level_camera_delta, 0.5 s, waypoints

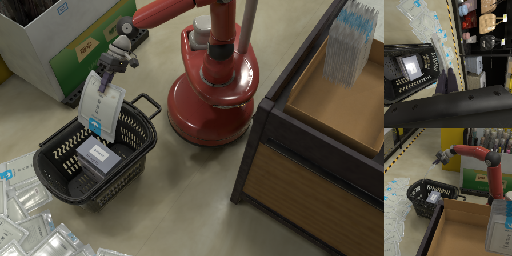R -286 1051 790, -40 65 -64, -36 -76 -55, 2. Camera 1817, 2 86 52, 100 -2 0

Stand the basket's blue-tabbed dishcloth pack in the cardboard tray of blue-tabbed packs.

R624375411494480502498
